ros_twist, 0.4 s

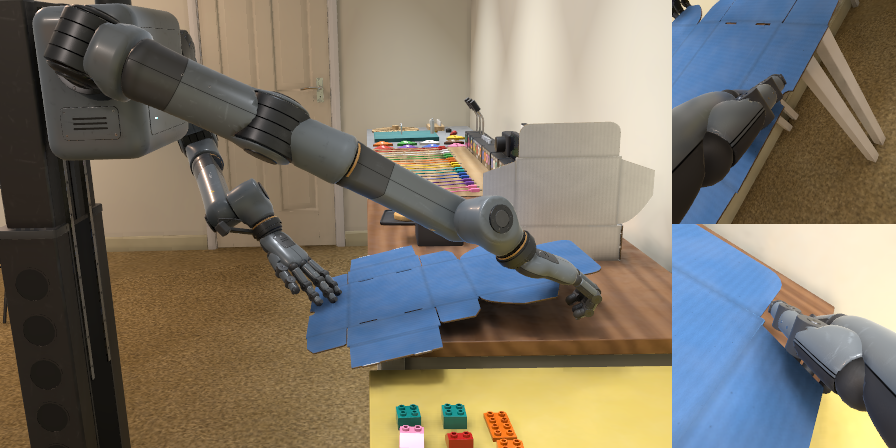R 787 -130 810, 9 19 -98, 99 6 10, 0, tips 67 95 79, 27 81 105, 6 85 111, -16 79 106. L 313 85 758, 0 1 -100, -84 54 0, 26, tips 58 -103 74, 33 -139 101, 6 -153 102, -22 -144 97. Base. Camera 511 -1220 1247, -7 97 -25, 100 6 -4

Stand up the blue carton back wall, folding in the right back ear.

right_twist: {linear: {x: -0.058, y: -0.003, z: -0.020}, angular: {x: 0.00, y: 0.00, z: 0.00}}
right_gripper: {position: 0.000}
right_thumb: {thumb_x: 0.000, thumb_y: 0.000, thumb_z: 0.000}
right_index: {index_x: 0.000, index_y: 0.000, index_z: 0.000}
right_middle: {middle_x: 0.000, middle_y: 0.000, middle_z: 0.000}
right_ring: {ring_x: 0.000, ring_y: 0.000, ring_z: 0.000}
left_twist: {linear: {x: 0.001, y: -0.001, z: 0.007}, angular: {x: 0.00, y: 0.00, z: 0.00}}
left_gripper: {position: 0.026}
left_thumb: {thumb_x: 0.000, thumb_y: 0.000, thumb_z: 0.000}
left_index: {index_x: 0.000, index_y: 0.000, index_z: 0.000}
left_middle: {middle_x: 0.000, middle_y: 0.000, middle_z: 0.000}
left_ring: {ring_x: 0.000, ring_y: 0.000, ring_z: 0.000}
cmd_vel: {linear: {x: 0.000, y: 0.000}, angular: {z: 0.000}}
